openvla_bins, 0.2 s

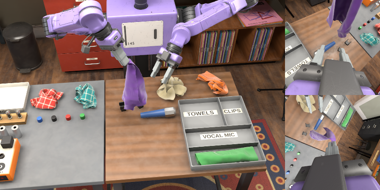R -67 -124 1216, 50 68 53, 64 11 -76, 2. L 72 -74 1440, -45 88 14, -75 -46 47, 50. Base. Camera 1177, -2 -69 -72

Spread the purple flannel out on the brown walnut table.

126 128 128 127 112 111 8 130 126 128 129 129 130 136 128 128 128
